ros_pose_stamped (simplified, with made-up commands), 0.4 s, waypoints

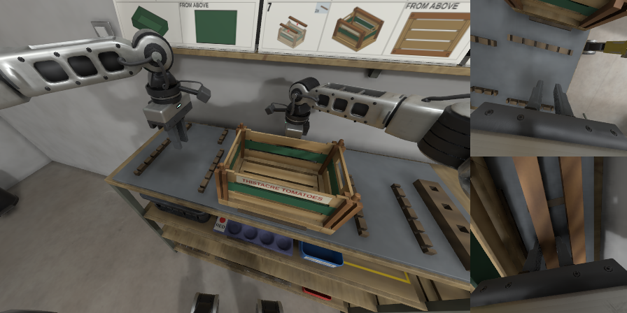R 565 -146 47, 4 -1 -100, 98 -20 4, 27. L 446 183 153, 0 0 -100, -98 21 0, 22. Base. Camera 122 7 425, 71 6 -70, 8 -100 0
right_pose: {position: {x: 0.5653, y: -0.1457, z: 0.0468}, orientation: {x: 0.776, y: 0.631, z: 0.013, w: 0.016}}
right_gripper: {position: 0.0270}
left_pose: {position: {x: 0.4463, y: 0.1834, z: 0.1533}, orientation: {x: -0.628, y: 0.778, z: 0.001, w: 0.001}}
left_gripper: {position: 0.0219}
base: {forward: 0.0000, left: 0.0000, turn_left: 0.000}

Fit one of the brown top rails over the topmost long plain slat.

right_pose: {position: {x: 0.5732, y: -0.1409, z: 0.0909}, orientation: {x: 0.771, y: 0.624, z: 0.078, w: 0.096}}
right_gripper: {position: 0.0173}
left_pose: {position: {x: 0.4462, y: 0.1834, z: 0.1534}, orientation: {x: -0.628, y: 0.778, z: 0.001, w: 0.001}}
